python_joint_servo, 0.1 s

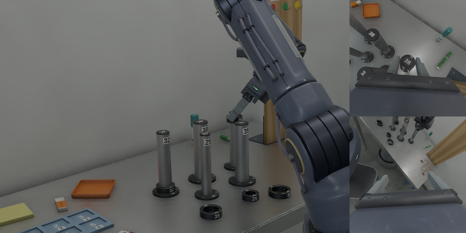R joints -10 6 -5 108 32 56 55, 424 -83 1077, 18 72 -66, 88 17 44, 110. L joints 19 33 25 92 104 -78 117, 512 392 950, 7 62 -78, 99 -12 0, 42. Torso joints 469. Camera -887 290 1332, 95 18 -26, 17 -98 -4
right.servo_j([-0.170, 0.111, -0.083, 1.882, 0.564, 0.976, 0.967])
right.gripper.move(0.110)
left.servo_j([0.336, 0.578, 0.431, 1.614, 1.817, -1.356, 2.047])
left.gripper.move(0.042)
torso.move(0.469)

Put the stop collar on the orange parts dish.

left.servo_j([0.323, 0.525, 0.446, 1.576, 1.860, -1.404, 1.972])
left.gripper.move(0.032)
